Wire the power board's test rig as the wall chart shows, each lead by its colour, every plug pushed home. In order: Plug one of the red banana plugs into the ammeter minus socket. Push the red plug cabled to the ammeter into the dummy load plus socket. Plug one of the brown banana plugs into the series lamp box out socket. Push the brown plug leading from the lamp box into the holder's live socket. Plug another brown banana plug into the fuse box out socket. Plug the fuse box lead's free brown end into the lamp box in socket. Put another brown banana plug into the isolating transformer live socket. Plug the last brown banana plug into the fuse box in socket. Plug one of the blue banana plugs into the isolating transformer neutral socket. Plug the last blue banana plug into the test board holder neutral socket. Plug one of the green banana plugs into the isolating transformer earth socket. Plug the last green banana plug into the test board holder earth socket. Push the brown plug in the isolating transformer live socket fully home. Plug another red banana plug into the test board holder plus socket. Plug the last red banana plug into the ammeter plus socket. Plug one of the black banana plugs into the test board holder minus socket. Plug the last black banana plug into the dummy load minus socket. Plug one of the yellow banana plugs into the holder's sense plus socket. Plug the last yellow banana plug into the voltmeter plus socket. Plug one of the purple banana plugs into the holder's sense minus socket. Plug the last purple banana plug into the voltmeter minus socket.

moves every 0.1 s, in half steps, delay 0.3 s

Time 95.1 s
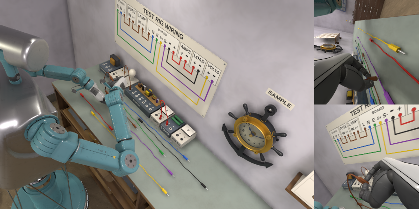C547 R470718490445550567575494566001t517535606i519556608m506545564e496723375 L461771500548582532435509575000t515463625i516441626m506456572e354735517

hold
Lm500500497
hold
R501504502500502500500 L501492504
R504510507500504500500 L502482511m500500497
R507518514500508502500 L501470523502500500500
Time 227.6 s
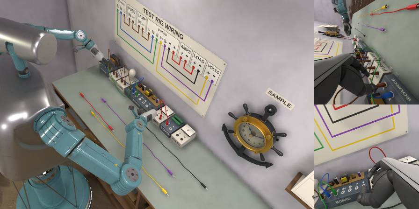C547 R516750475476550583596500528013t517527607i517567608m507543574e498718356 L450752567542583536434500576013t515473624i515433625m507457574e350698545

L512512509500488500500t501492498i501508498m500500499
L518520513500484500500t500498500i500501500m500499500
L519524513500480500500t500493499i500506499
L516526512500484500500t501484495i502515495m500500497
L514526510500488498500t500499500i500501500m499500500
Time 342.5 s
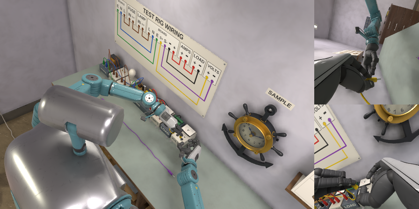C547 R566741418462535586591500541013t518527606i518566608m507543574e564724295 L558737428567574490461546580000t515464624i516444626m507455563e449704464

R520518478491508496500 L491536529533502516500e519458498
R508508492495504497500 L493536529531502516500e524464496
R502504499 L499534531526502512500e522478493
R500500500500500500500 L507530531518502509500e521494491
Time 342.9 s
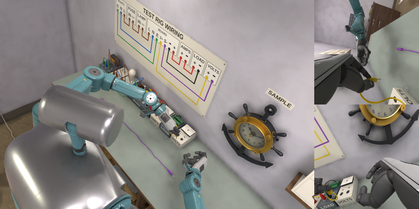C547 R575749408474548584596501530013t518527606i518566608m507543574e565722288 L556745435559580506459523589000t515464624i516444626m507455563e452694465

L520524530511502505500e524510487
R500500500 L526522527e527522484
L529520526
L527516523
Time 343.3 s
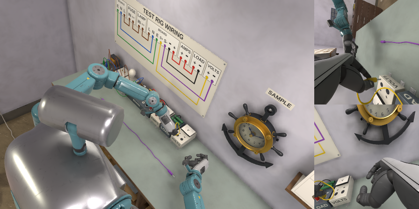C547 R576750407476550583596500528013t518527606i518566608m507543574e565721287 L556752442552583521460502591000t515464624i516444626m507455563e456690463

L520512517t503486496m500499499
L514508512
hold
hold
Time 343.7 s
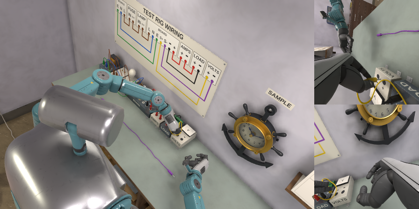C547 R576750407476550583596500528013t518527606i518566608m507543574e565721287 L561756447551583522460500592000t515464624i516444626m507455563e461695460

hold
L501504502498500500500
L501508504494500499500
L500510502
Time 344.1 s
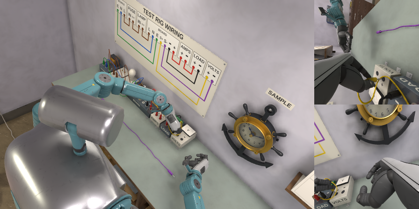C547 R576750407476550583596500528013t518527606i518566608m507543574e565721287 L563758449551583522460500592000t515464625i516443626m507454562e463697458

L500512500496500499500
L500510500
L500510500
L500508502
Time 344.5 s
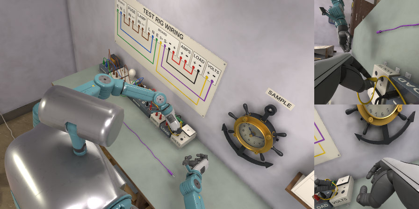C547 R576750407476550583596500528013t518527606i518566608m507543574e565721287 L563759449552583520460503592000t515464625i516443626m507454562e463699458

L500506500
hold
hold
L500504500502500500500t502484494i503517494
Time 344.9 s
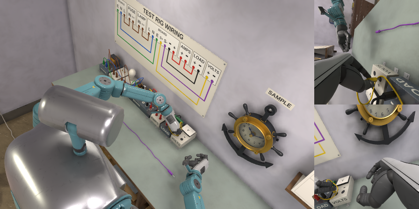C547 R576750407476550583596500528013t518527606i518566608m507543574e565721287 L563761449552583519460504592000t515464625i516443626m507454562e463701457

L498504500502500499500t504477490i505524489m500501501
Lt504476490
Lt504475489i505526488
L500506500
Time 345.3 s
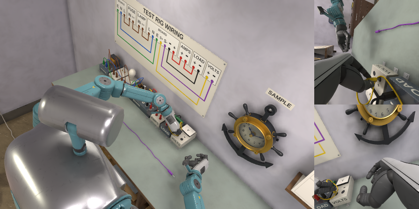C547 R576750406476550583596500528013t518527606i518566608m507543574e565721287 L563761449552583520460503592000t515464625i516443626m507454562e463701457

L500510502
L499516504
L497520503
L497520503
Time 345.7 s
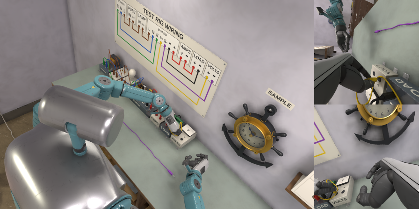C547 R576750406476550583596500528013t518527606i518566608m507543574e565721287 L563761449553582520460503592000t515463624i516444626m507455563e463701458

L495524505
L494524507
L494526507
L494524509
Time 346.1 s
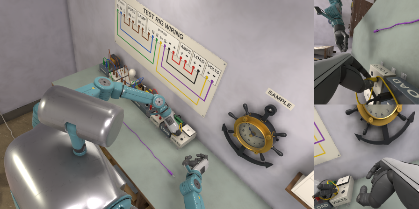C547 R576750406476550583596500528013t518527606i518566608m507543574e565721287 L563763449553582520460503592000t514463624i516443626m507455563e463703457

hold
L496522507t506477491m500499499
L498522508
L499522506t504477491
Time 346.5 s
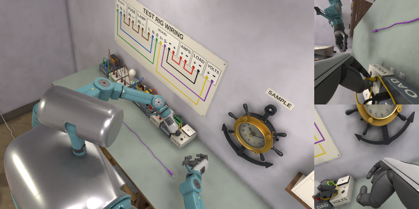C547 R576750406476550583596500528013t518527606i518566608m507543574e565721287 L562764449554582520461504592000t513462624i516443626m507455563e462704457

L499522504
L497522503
L495522503
hold
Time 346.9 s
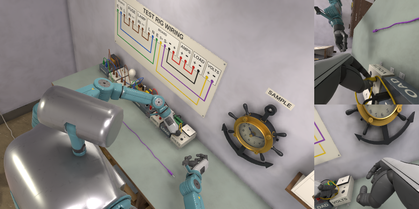C547 R576750406476550583596500528013t518527606i518566608m507543574e565721287 L563764449554582520460504592000t513462624i516443626m507454563e463704457

L493522504
L492522506
L494522509
hold
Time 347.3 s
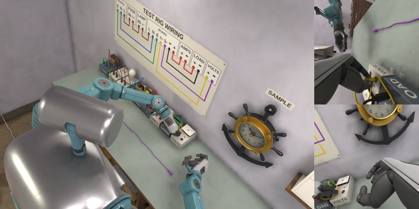C547 R576750406476550583596500528013t518527606i518566608m507543574e565721287 L562765449554582520460504592000t512462624i516443626m507454563e462704457

L496522509
L498522508
hold
L497522505
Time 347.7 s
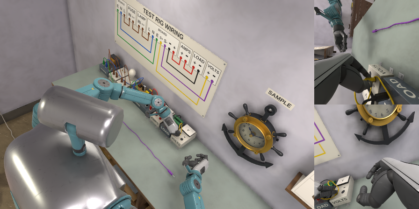C547 R576750406476550583596500528013t518527606i518566608m507543574e565721287 L562765449554582520461504592000t511462623i516442626m507454563e462704457

hold
hold
L499508504e506490499
L502498500
L502496500
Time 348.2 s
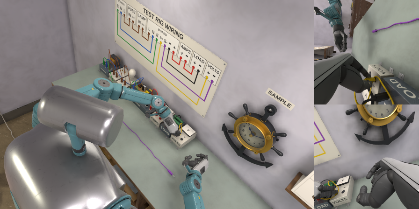C547 R576750406476550583596500528013t518527606i518566608m507543574e565721287 L562765449554582520460504592000t511462623i516442626m507454563e462704457

hold
hold
L500498500
L500496500
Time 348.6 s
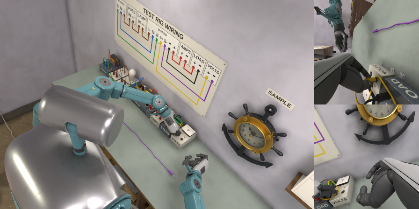C547 R576750407476550583596500528013t518527606i518566608m507543574e565721287 L562764449553582520460503592000t512462624i516443626m507454563e463702457

L500492500
L500490502
hold
hold
L500498500
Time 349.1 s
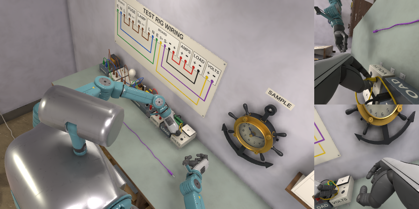C547 R576750407476550583596500528013t518527606i518566608m507543574e565721287 L562764449553583520460503592000t512463624i516443626m507454563e463702457

hold
Lt503478491i504525489
L498494500t503480492i504523490
L498488500t503482493i503521491
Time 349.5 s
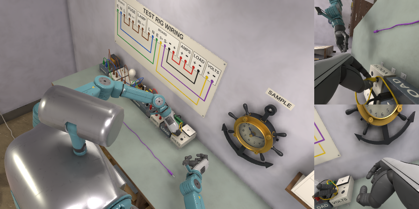C547 R576750407476550583596500528013t518527606i518566608m507543574e565721287 L562763449553583520460503592000t512463624i516443626m507454562e463701458

L500484502t503483494i503519492
L500486500t502484495i501519493
L498494501t502485495i498517493
Lt506486496i499516494
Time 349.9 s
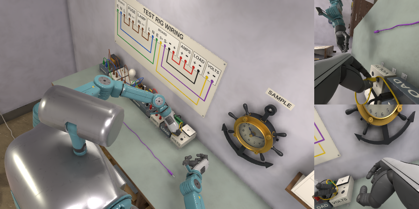C547 R576750407476550583596500528013t518527606i518566608m507543574e565721287 L562762449553583520460503592000t512463624i518443626m507454562e462701458

Lt508486495i503516494
Li503515494
hold
Lt507486496
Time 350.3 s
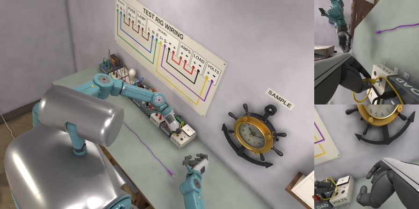C547 R576750407476550583596500528013t518527606i518566608m507543574e565721287 L562760449553582520460503592000t508463624i516444626m507454562e462699458

L500500500496500499500t506486496i501514495
L500500502487500495500
L499500506477500492500
L498502508473500491500
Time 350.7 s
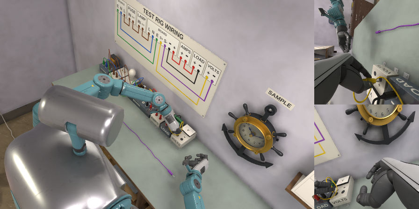C547 R576750407476550583596500528013t518527606i518566608m507543574e565721287 L562760449553582520460503592000t510463624i517444626m507454562e462699458

L500502502478500490500
L501500494485500494500
L505500489490500498500
L508500485
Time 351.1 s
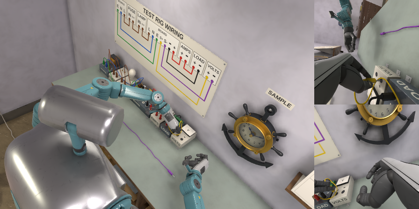C547 R576750407476550583596500528013t518527606i518566608m507543574e565721287 L562760450556582509461517590000t511463624i516443626m507454562e461705457

L508500483
L508500485
L506500491
L502500499
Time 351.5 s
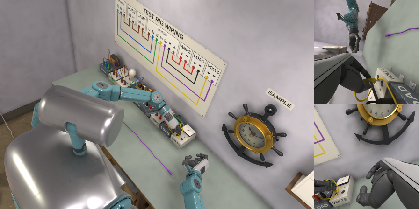C547 R576750407476550583596500528013t518527606i518566608m507543574e565721287 L563760447559581502461526588000t511463624i516443626m507454562e461708456

L496500507
L492500515
L492500517
L492500515
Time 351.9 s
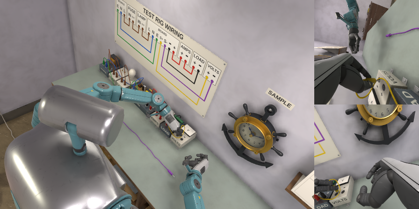C547 R576750406476550583596500528013t518527606i518566608m507543574e565721287 L564760445559581502461526588000t511463624i516443626m507454562e462708455

L495500511
hold
hold
hold
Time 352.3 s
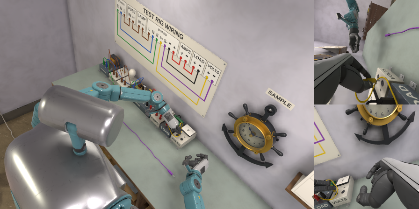C547 R576750407476550583596500528013t518527606i518566608m507543574e565721287 L563760448559581502461526588000t511463624i516443626m507454562e461709456

L500500498506500501500
L500500498512500503500
L499500498512500503500e500478510
L500500498512500503500
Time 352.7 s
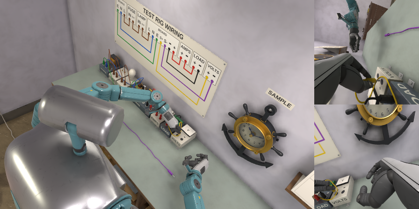C547 R576750407476550583596500528013t518527606i518566608m507543574e565721287 L562760449559581502461525589000t511463624i516443626m507454562e461709456

L500504500
L500506500
L500506500
L500504500
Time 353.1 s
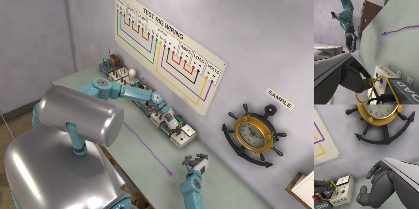C547 R576750407476550583596500528013t518527606i518566608m507543574e565721287 L562760449557582510461517590000t511463624i516443626m507454562e461705458

hold
hold
L500506500
L500508500
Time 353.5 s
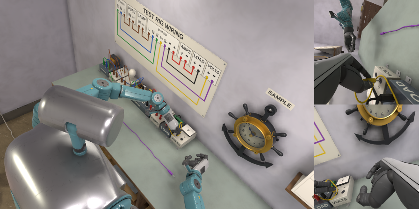C547 R576750406476550583596500528013t518527606i518566608m507543574e565721287 L562761449557582510461517590000t511463624i516443626m507454562e461705457

hold
L500510500
hold
hold
L496514501497500497500
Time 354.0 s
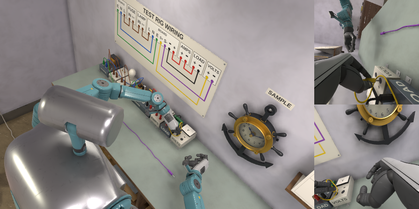C547 R576750406476550583596500528013t518527606i518566608m507543574e565721287 L562761449557581510461517590000t510463624i516443626m507454562e461705457

L493518502496500493500
L495524503
L498526501
hold
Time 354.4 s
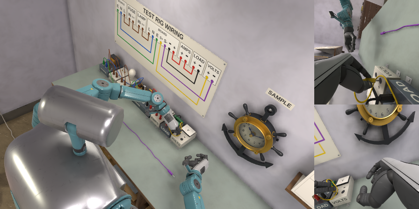C547 R576750406476550583596500528013t518527606i518566608m507543574e565721287 L563761449558581509461518590000t510463624i516443626m507454562e460706457

L500510500500500500500i503516494
hold
hold
hold
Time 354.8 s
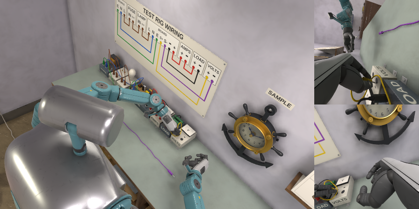C547 R576750406476550583596500528013t518527606i518566608m507543574e565721287 L562764449560579508461520590000t511463624i516443626m507454562e459709457

L498504500
Lt505491497i501511496m500501503
L500504502t505500499i500500498m500503505
Lt505507500i499492499m499501507
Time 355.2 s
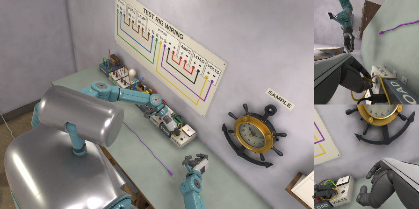C547 R576750406476550583596500528013t518527606i518566608m507543574e565721287 L562764449561579508462520590000t510463624i517444626m507454562e459709457

Lt504508501i499491500m499501510
hold
Li499497500m500501504
Lt500501500m500500501
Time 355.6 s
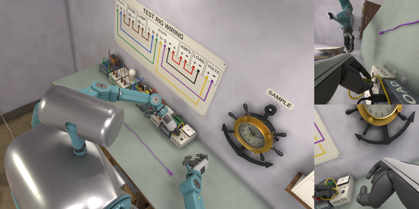C547 R576750406476550583596500528013t518527606i518566608m507543574e565721287 L562764449560579508462520590000t514465623i516442625m507457567e459709457

hold
Lm500499500
hold
hold
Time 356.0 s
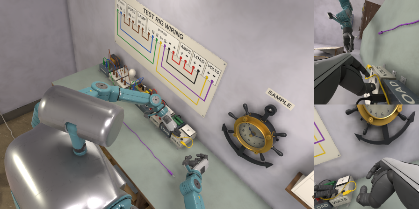C547 R576750406476550583596500528013t518527606i518566608m507543574e565721287 L562764449560580508462520590011t515472625i515435625m506457574e459709457

hold
Rt500503500i500498499 L492490498t500503500i500497500
R497504503498502500500t500504499i500496498 L482478498
R487518511494510499500t500502500i500498500 L469464499500498500500t500503500
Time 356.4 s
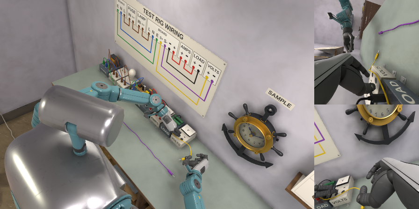C547 R576750406476550583596500528013t518527606i518566608m507543574e565721287 L562764449560579508462520590011t515471624i515435625m506456574e459709457

R479534519489520495500t500503499i501496499e486534540 L458456496502496500500
R471546528485526492500t499500500i500501500 L444456494505492503500
R468548531482528491500t500499500i500501500 L430460493506486508500
R471542526478518490500i499502501 L420466491508482508500e434406535
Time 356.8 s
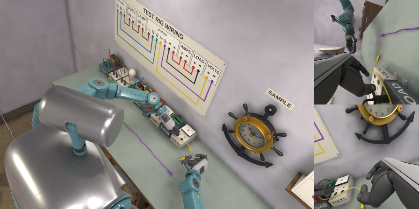C547 R575752407478552583597500525009t518530606i518564607m507543574e564723289 L558760449560579508461520590015t515474624i515432625m506456574e455707460

R481528520476506488500 L418470490510480509500e449386524
R489516512480496491500 L431476489508484508500e464400512
R494510507483492494500 L449484492504488507500e479418501
R499504506485490494500 L458488494502488507500e493428496
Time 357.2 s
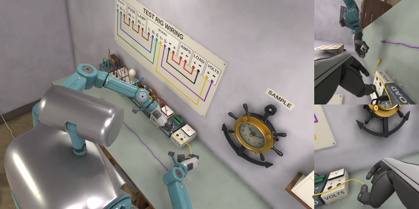C547 R570761413495563578600496509009t518530606i518564607m507543574e559732302 L544751448556581518452514587016t515475624i515432625m506456574e441692469

R499502506485488492500 L456486493502490507500e480454497
R497506505482486491500 L447484491504488507500e449502506
R496506509474482489500 L438480493508484508500e428526509
R493506511470480488500 L451482498507486506500e448518504
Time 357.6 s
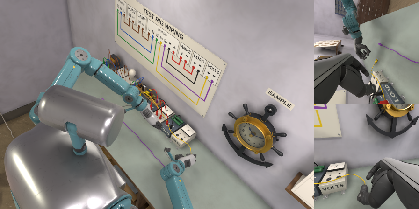C547 R568764415496573568599492514010t518529606i518564608m507543574e560731307 L532747447550582528442507581016t515475624i515432625m506456574e435673470

R494506509470480488500 L475490500503492503500
R496510509470478488500 L492498500
R495508511470478487500
R493508511470478487500 L500500500
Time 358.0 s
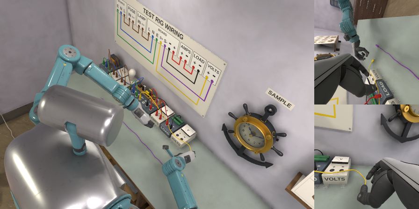C547 R567766416495584554595488528010t518529606i518564608m507543574e563727311 L520743446543583536435501576016t515475624i515432625m506456574e423674471

R493508511472480487500
R496510509472480489500e507476539
R493508511470480488500e506474541
R494510509472480487500
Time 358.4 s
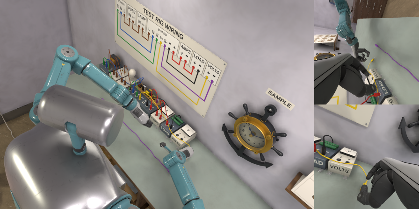C547 R566768417496594534588487545010t518529606i518564608m507543574e565722319 L519743446542583537434500575016t515475624i515432625m506456574e422674471

R492514508474482489500
R494530507481488493500
R499544504491494496500
R500548500
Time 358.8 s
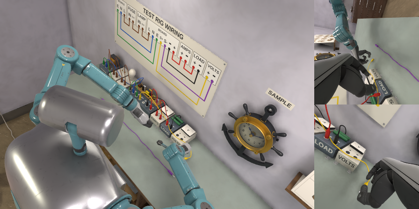C547 R565770419501599513579491560010t518529606i518564608m507543574e566718327 L519743446542583537434500575016t515475624i515432625m506456574e422675471

R500540500500498500500
R501526496
R506514491
R514506483
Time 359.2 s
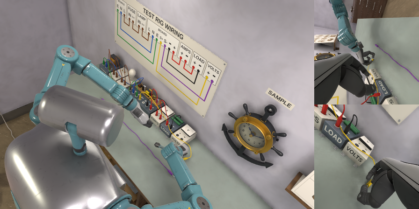C547 R564778419505600504575494565010t518529606i518564608m507543574e563719331 L519743446542583537434500575016t515475624i515432625m506456574e422675471

R520500476e513490479
R527500474
R530500477
R534500479
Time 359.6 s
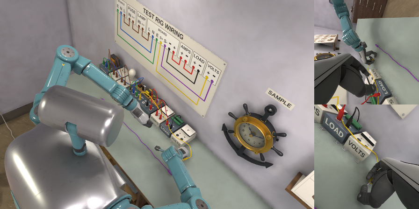C547 R566782417504600504575494566010t518529606i518564608m507543574e563721329 L519743446542583537434500575016t515475624i515432625m506456574e422675471

R535500484
R538500489
R539500493
R535496498
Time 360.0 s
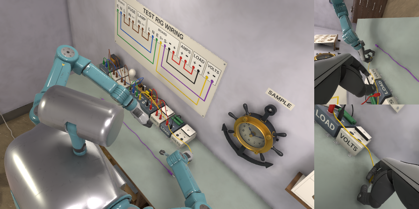C547 R572782412504600504575494566010t518529606i518564608m507543574e566719323 L519743446542583537434500575016t515475624i515432625m506456574e422675471

R529490501
R517478504500504500500
R505468505500510500500
R501468504500518500500
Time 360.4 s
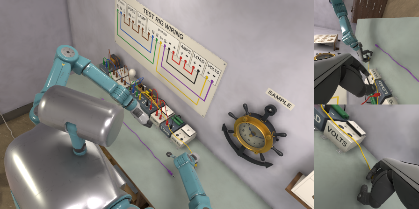C547 R580782410504600504575494566010t518529606i518564608m507543574e567718321 L519743446542583537434500575016t515475624i515432625m506456574e422675471

R507476504500530500500e499492522
R513482505500536500500
R517484506500538500500
R516486504500538500500
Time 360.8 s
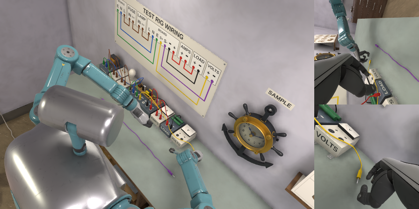C547 R582776411505600504579494560010t518529606i518564608m507543574e568716322 L519743446542583537434500575016t515475624i515432625m506456574e422675471

R516486502498538500500
R516484504498538500500
R515484506500538498500
R514488503500532498500
